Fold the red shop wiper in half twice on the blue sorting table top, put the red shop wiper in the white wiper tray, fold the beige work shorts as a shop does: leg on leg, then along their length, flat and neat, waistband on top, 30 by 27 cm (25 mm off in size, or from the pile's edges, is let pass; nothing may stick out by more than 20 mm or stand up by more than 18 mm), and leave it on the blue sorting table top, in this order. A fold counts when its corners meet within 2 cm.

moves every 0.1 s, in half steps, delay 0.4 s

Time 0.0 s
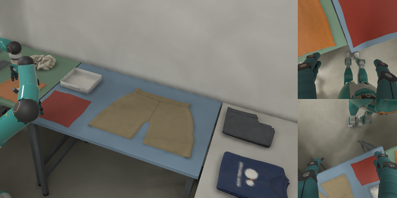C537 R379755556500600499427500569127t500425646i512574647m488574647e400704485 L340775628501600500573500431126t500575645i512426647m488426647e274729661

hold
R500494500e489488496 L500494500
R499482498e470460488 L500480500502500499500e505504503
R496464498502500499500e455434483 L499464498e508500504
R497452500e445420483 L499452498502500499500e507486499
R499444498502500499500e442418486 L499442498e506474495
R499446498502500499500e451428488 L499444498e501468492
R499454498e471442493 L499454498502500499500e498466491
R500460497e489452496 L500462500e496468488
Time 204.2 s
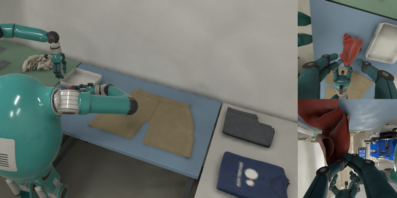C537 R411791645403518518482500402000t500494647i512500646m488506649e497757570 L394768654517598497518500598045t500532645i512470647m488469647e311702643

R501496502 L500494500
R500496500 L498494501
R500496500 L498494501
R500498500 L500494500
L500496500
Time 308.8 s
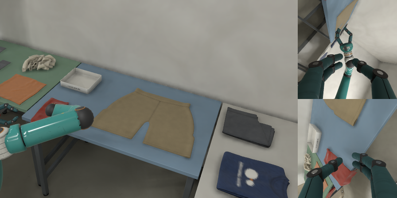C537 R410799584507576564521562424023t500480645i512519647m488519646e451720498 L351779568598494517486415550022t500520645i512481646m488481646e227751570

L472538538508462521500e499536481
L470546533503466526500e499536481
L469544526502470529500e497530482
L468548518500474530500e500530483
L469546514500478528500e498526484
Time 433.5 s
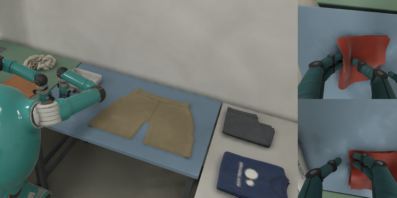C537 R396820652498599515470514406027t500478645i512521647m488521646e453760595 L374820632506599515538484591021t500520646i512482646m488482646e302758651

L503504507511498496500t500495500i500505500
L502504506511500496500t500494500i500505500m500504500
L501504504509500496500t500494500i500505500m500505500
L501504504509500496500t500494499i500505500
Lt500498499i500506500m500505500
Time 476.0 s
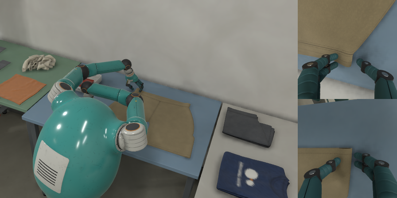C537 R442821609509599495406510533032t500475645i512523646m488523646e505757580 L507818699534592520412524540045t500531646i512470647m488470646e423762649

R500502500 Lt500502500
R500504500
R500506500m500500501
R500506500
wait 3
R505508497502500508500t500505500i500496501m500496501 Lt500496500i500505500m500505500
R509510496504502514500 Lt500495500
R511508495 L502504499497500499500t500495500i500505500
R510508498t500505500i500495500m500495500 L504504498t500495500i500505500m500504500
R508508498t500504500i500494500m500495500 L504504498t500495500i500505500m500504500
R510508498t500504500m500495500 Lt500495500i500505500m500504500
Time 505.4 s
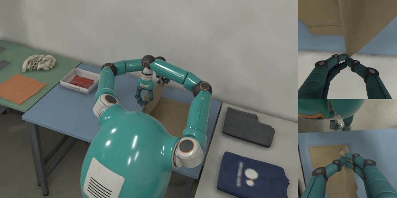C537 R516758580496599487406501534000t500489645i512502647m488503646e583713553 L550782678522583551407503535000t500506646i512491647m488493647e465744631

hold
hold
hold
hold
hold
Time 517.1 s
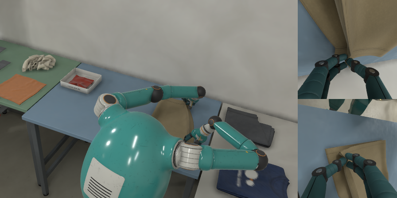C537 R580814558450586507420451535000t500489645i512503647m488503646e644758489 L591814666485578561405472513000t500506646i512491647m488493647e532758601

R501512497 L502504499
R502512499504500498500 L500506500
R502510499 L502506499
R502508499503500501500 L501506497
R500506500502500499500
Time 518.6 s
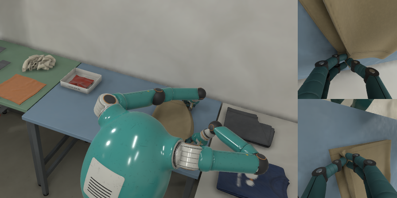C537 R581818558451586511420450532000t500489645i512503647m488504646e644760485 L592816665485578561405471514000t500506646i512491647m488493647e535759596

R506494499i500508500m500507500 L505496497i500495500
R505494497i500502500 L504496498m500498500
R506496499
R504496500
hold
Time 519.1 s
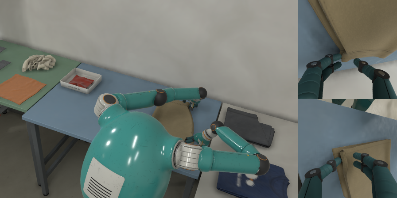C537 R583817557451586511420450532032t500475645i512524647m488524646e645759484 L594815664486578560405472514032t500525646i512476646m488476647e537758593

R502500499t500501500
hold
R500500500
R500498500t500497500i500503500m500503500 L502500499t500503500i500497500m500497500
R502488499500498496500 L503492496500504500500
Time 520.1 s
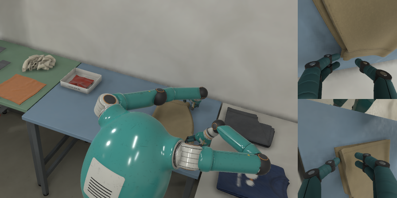C537 R585814556453588511418452531038t500472645i512527647m488527647e645756483 L594813663488578561406472517038t500528645i512474646m488473647e533757600

R510478511503484483500 L497480484497526508500
R511480515503482483500 L497482484499530512500e475484523
R514480520505482482500 L499482483499532512500
R517482523505480482500 L499484483499534512500
R518484525507480481500 L499488485499536512500
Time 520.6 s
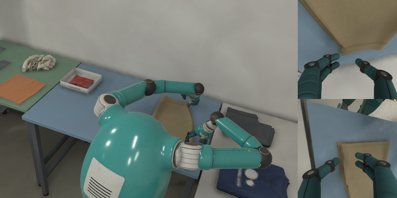C537 R588805558466594510409465521038t500472645i512527647m488527647e645750488 L593805658498580560411471536038t500528645i512473646m488473647e520754613

R520484528507480481500 L499486485499534512500
R522486532506480480500 L499486485500534513500
R525486535506480480500 L501488484500534513500
R526488536505480482500 L500490487500534513500
R526490541505480482500 L501490488499536512500
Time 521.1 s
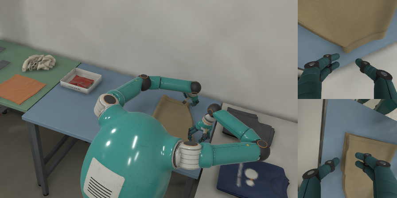C537 R593800564481598510402480501038t500472645i512527647m488527647e644746496 L593800654508581558431462562038t500528645i512473646m488473647e513751618

R528490545506480480500 L501492488497536512500
R529490548506480480500 L501492488498534514500
R531492552507480481500 L501492488500534513500
R533494555507480481500 L501494488499534512500
R532494560507480481500e487488533 L502494490499534512500
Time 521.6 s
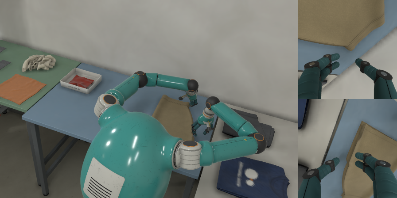C537 R600797575496599513402499481038t500472645i512527647m488527647e642744505 L593797650517583554461456581038t500528645i512473646m488473647e508748621

R534494563506480480500 L503494492499536512500
R536494567508480479500 L501494493499536512500
R535496570507480481500 L502496495500534513500e493486503
R534496572507480481500 L504496494500532513500
R533498571507482481500 L502498495499530512500
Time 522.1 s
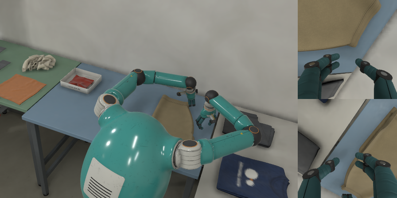C537 R610795591511598519409517463038t500472645i512527647m488527647e638742514 L594796647524585546495453588038t500528645i512473646m488473647e505745623

R531498565506484484500 L501498497498528510500
R526500561505486487500 L502500499499526507500
R523500553506488489500 L502500499501520506500
R519500544505490491500 L500500500501516506500
R514498535503492492500 L501498497500514504500
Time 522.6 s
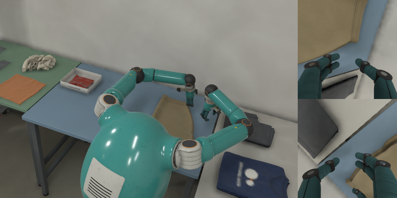C537 R619795611522594527421534449038t500472645i512527647m488527647e632742525 L594795645526589538527455585038t500528645i512473646m488473647e504743624

R512500525502496495500 L501498497499510503500
R504500514503498496500 L500500500499504503500
R502500504
hold
hold
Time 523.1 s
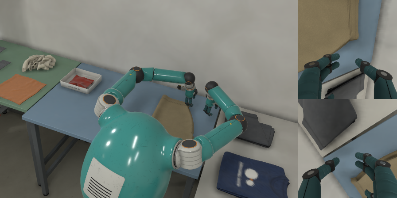C537 R624795623527591532429541443038t500472645i512527647m488527647e627743532 L595795645528590534542457580038t500528645i512473646m488473647e504743624

B500500501
B504501510
B510502526
B517504543
B521505556
B523505561
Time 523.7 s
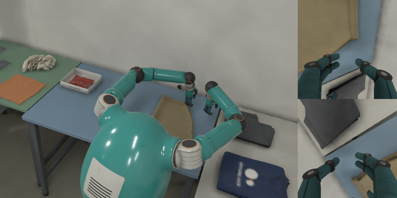C537 R624794624528590533429542443038t500472645i512527647m488527647e627743534 L594795645527590534543458580038t500528645i512473646m488473647e503743624

B522505559
B519505551
B514503537
B507501519
hold
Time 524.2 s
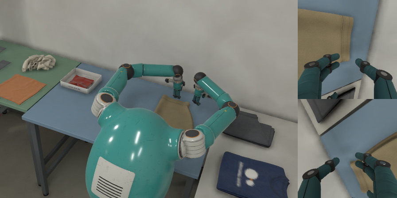C537 R602795654521590538441542431038t500472645i512527647m488527647e622743568 L569795669520590538527458587038t500528645i512473646m488473647e482743631

hold
hold
hold
hold
hold
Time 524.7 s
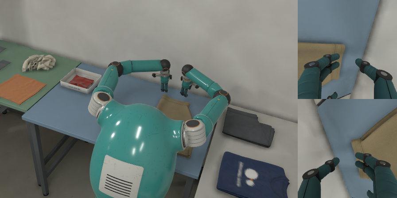C537 R590795666517590539448542426038t500472645i512527647m488527647e618743579 L555795679517590540519458589038t500528645i512473646m488473647e474743633

hold
R500504500 L500504500
R500522500498500500500e503542504 L500522500498500500500e501544504
R498540500e505582509 L500540500e502584510
R500546500e505594509 L500546500e502594512
R500526502e505574507 L502524502e503576508
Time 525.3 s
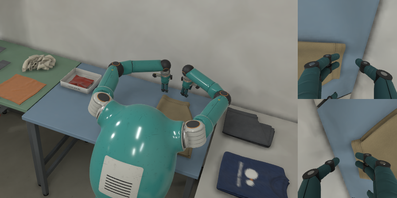C537 R590795666517590540448542426038t500472645i512527647m488527647e618743579 L555795679517590540519458589038t500528645i512473646m488473647e475743633

R500506500502500500500e501548506 L500504500504500499500e505550503
R500496498e498526502 L500496500e502526500
hold
R500502500 L500502500
hold
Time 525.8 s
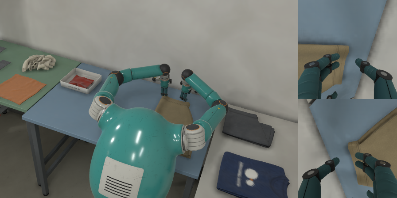C537 R590803666517591539448542426038t500472645i512527647m488527647e619763581 L555804679516591539519458589038t500528645i512473646m488473647e475764635

hold
R498502502 L500504500498500500500
R499504504498502500500 L502506502496500501500
R501506504496504503500 L505506505494500501500
R501508504494504503500 L505506507494498501500
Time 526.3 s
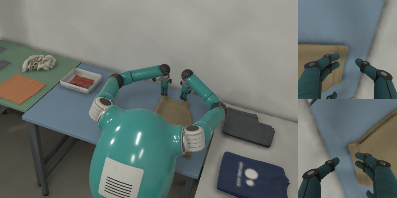C537 R590802666517590539448542426038t500472645i512527647m488527647e619764581 L555803679516590540519457589038t500528645i512473646m488473647e475764635

R501508506494504503500 L505508505494498503500
R499508506494504503500 L505510505494500503500
R499510504495506505500 L505510505494500503500
R499510504495506505500 L503510506494498503500
R501510504494504503500 L503510506494498501500
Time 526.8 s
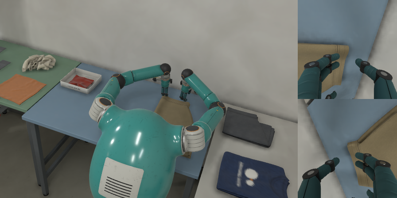C537 R590804667517592535445538426038t500472645i512527647m488527647e616764583 L556804680515592535518462591038t500528645i512473646m488473647e478764634

R501510504494504503500 L505510503492500501500
R501512504494504503500 L503510504492500503500
R500510502494504503500 L503510504494498503500
R500510502494504503500 L503510504494498501500
R500510502494504503500 L503510504494500501500
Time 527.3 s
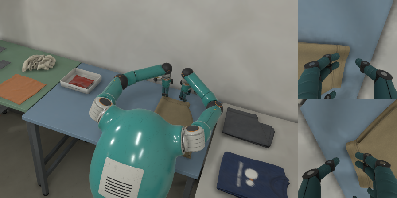C537 R590807668515594529440532427038t500472645i512527647m488527647e613764585 L557807681513595529519469593038t500528645i512473646m488473647e483764633

R500512502494504503500 L502510502494500503500
R500512502 L500510500
R500512500496502501500 L500512500496498503500
R500512500496502501500 L500512502
R498510500496502503500 L500510502498500500500
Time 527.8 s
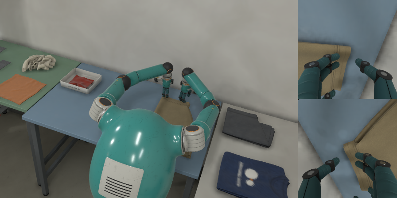C537 R590810669513596523436526427038t500472645i512527647m488527647e610764587 L558810682510597523518475595038t500528645i512473646m488473647e487764632

R500510500 L500510500498500500500
R502512500498500500500 L500510500498500502500
R502512500 L500510500498500502500
R500512502498500500500 L500510500
R500512502 L500512500498500500500
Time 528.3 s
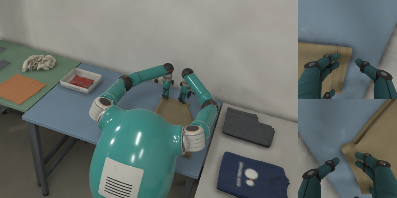C537 R590813669512597520435523428038t500472645i512527647m488527647e608765588 L558813682509597521518478596038t500528645i512473646m488473647e489765632

R498510500498500500500 L500512500
R500508500
hold
hold
Rt500497500i500503500m500503500 L500500502t500502500i500497500m500497500
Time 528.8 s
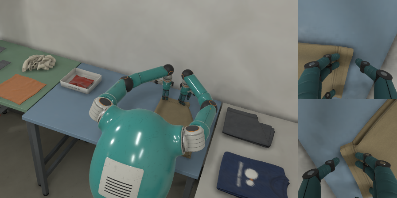C537 R590816669512598518435522427038t500472645i512527647m488527647e606766588 L558816682508598520518479596038t500528645i512473646m488473647e490766631

R502502500 L501502504498500502500t500503500
R504506501498500502500 L501504506i500497500
R503510504 L503506506
R500510502 L500510502
R500508500 L500508500
R500508500 L500506500
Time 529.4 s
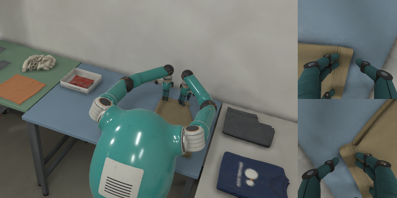C537 R590817669511598518435521427043t500469645i512529647m488529647e606767588 L558817683507598519518480596043t500531645i512471646m488471647e491765631

R500508500 Li500499501
Rm500501500 L500506502
Li500498501m500499500
hold
Ri500502500m500502500
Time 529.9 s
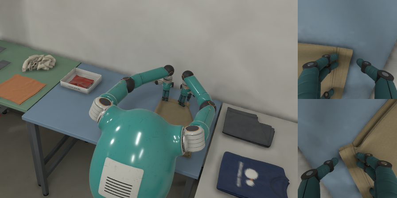C537 R590819669511598518435520427043t500469645i512529646m488529646e605767588 L558818683507598519519480596044t500531645i512471646m488471647e492766630

Ri500502501
hold
Rm500503501 Li500497501m500499500
Ri500502501
Ri500503501 L500504500
R500506498 L499504496
R499506494498500500500 L497506494500498500500
R496506490496500501500m500503501 L495506491496498501500
R496506486496500503500 L494506489494500501500
R496506486497500505500 L496506486494500501500i500496501
R498506486495500505500i500504501 L496504486494500501500m500498500
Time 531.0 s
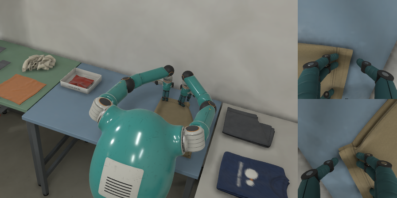C537 R590819669510598517435520427043t500469645i512529646m488529646e606767588 L558818682507598519518480596044t500531645i512471647m488470646e491766631

R496506484494500503500m500503501 L494504487494500501500i500495500
R496506484494500503500 L494506487492500501500
R496506484495500505500i500504501 L494504487492500501500
R496506484495500505500 L496504484494500501500i500496501
R496506484495500505500 L496504484494500501500
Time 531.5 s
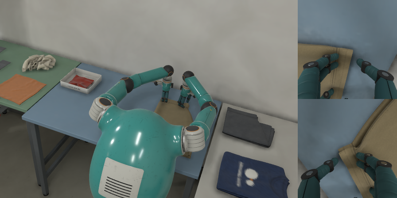C537 R589819665507599513434515426044t500469645i512529647m488530647e608768587 L557818679506599514518485597044t500531645i512471647m488470646e490767631

R496506486494500503500 L494504487494500501500
R496504488494500503500 L495504491494500501500i500498501
R496504490 L497504492494500501500m500500501
R497504492498500502500 L497502492
R499504494i500503500 Li500498501
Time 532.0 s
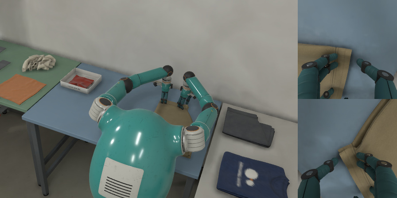C537 R588819661503600509433508426044t500469645i512530647m488530647e609769586 L555818675505600508518491598045t500531645i512469647m488469646e489767631

R500504498498500500500
Rm500501500 Li500499500
Ri500502500
Li500499500
R499506496 L500504498498500502500i500499500
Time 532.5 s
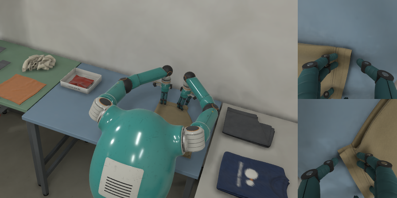C537 R587819660501600507433506426045t500469645i512531647m488531647e610770586 L555819673505600505518494598045t500531645i512469647m488470647e488768631

R497506494500498500500i500501500 L499506496
R499506492498498500500 L499504492496500501500i500499500
R496506488496500503500 L496504490496500501500i500499501m500499500
R496506486496500503500i500502501 L494506489496500501500
R496506486496500503500 L494504487496500501500
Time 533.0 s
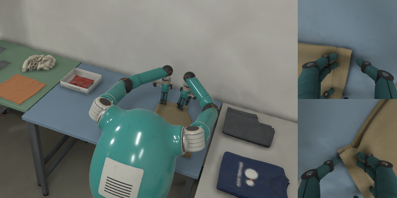C537 R587820659501600506434505425044t500469645i512531646m488530646e610770586 L555819673504600504518495598044t500531645i512470646m488470647e489768631

R496506484496500503500 L494504487494500501500m500498500
R496506484496500503500 L496504486494500501500
R496506484496500503500 L496504486496500503500
R496506484496500503500i500501501 L494504487496500503500
R496506484496500503500m500503501 L494504485494500501500i500497500
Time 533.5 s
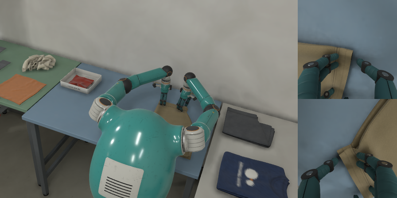C537 R585820656498600503434501425044t500469645i512530646m488530646e611771585 L553819669503600499519500598044t500531645i512471647m488471647e488769631

R496506484496500503500 L496504484494500501500
R496506484496500501500 L496504486496500501500
R496506486496500501500 L496504488496500501500m500499500
R496506490 L497502492496500501500
R497504492 L497502494i500498501
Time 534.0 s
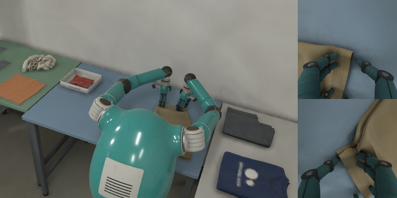C537 R584820652495600501433497425044t500469645i512530647m488530647e613772583 L552820666502600495519504598044t500531645i512470646m488470647e486770631

hold
Ri500502500
R500506498498500500500
hold
hold
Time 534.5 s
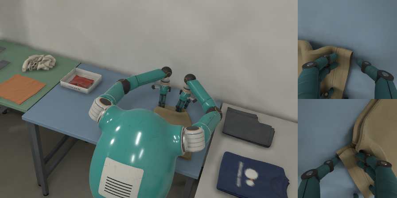C537 R584820650495600499433496426044t500469645i512530647m488530647e614773582 L551820663502600493519507598045t500531645i512469647m488469646e485771632

R498506498496498501500t500502500i500499500m500499500 L499504496498500502500t500498500i500502500m500502500
R495508497494498503500t500505500i500495500m500495500 L499506494496500503500t500495500i500505500m500505500
R495508495494500503500m500495500 L499506494i500505500
R495508495t500505500i500496500m500495500 L499504494498500500500t500495500i500505500m500505500
R495508497498500500500t500505500i500496500m500496500 L499504494496500501500t500495500i500505500m500504500
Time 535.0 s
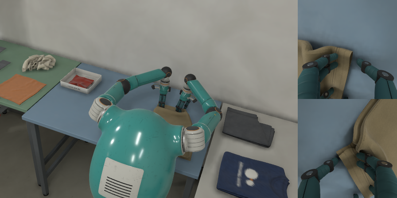C537 R584820650494600497434494425044t500469645i512530646m488530647e614773583 L551820663501600492518508598045t500531645i512470647m488470646e486770632

R495506497i500496500m500496500 L499504494t500495500i500505500m500504500
R495508495496500503500t500505500i500496500m500496500 L499504494498500500500t500495500i500505500m500504500
R495508495t500505500i500496500m500496500 L499504494496500501500t500495500i500504500m500504500
R495508495496498503500m500496500 L499504496494500501500t500495500i500504500m500504500
R495508495495498505500t500505500i500496501m500496501 L499504496494500501500t500495500i500504500m500504500
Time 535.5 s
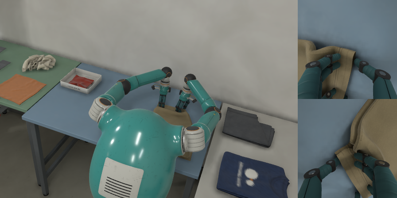C537 R582821649492600494434490426030t500476645i512523646m488523646e613773583 L551820661500599489518511598030t500524645i512477646m488477646e486771631

R495508495493500505500t500505500 L499504494494500501500t500495500i500504500
R495508495493500505500i500496500m500496500 L499504494492500501500t500496500i500504500m500503500
R495508495491500507500t500504500i500495500m500495500 L499504494490500502500t500495500i500504501m500503501
R495508495491500507500t500504500i500494500m500495500 L501504496490500504500m500503501
Rt500504500 L502504498492500503500t500496500i500504500m500504500
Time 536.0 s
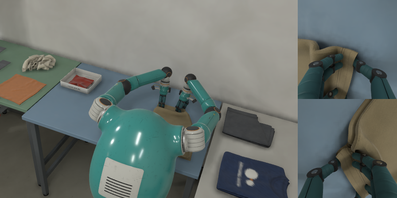C537 R581820648489599491435486426020t500481645i512518647m488517646e612773584 L551820660499599485518515597017t500517645i512483646m488483646e487771631

R497508496t500504501i500494500m500495500 L500504498t500496500i500506500m500505500
Rt500504500i500494499m500495500 Lt500496500m500505500
Rt500504500i500494499m500495500 L500504500t500496500i500506500m500505500
Rt500505500i500493499m500495500 Lt500495500i500507499m500506499
Rm500494500 Lt500495500i500507499m500507499
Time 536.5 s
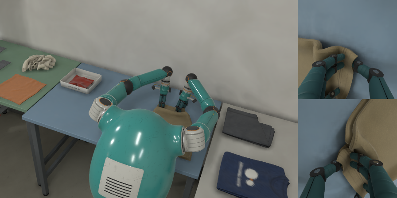C537 R580820647485598486435480426010t500486645i512513647m488512647e611773584 L550820659497598478518522596008t500511645i512487647m488486647e490770630

Rt500505500i500493499m500498499 Lt500497500i500503499m500507499
Rt500506497i500493497m500494497 Lt500499499m500507499
Rt500512494i500488495m500489495 Lt500495498i500506498m500505498
Rt500516492i500485493m500485494 Lt500489495i500511496m500509496
Lt500483492i500515494m500513494
Lt500482491i500515493m500514493
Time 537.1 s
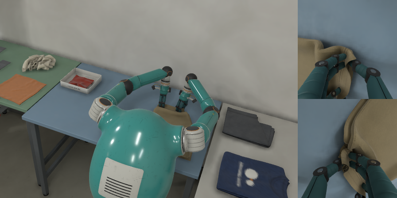C537 R580820646484598486436479426003t500490646i512510648m488509647e611773584 L550820658497597478518522596003t500509646i512489648m488490648e490770630

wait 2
R502506502 L500502502502500500500i500514494
R502500502502502498500 L501498504504500499500
R502494502503502495500 L501492504508500497500
R503486504505502493500 L501486504510500496500
R501480506507500493500 L501480504510500498500
R503478506507500493500 L503478506510500498500
R503478506507498493500 L503478508512500496500
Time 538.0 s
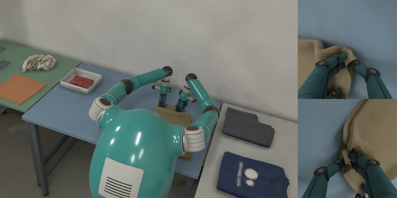C537 R580820647485598487435480427000t500492645i512509647m488508647e611773584 L551819659498598480518520596000t500507646i512491647m488491647e488770631

R503478508509496491500 L503478508512502496500
R504480512509494491500 L504480510512502498500
R504480514509494493500 L504480512512502498500
R504482514509496493500 L504482514512502498500
R506482513509496493500 L506482513512502498500
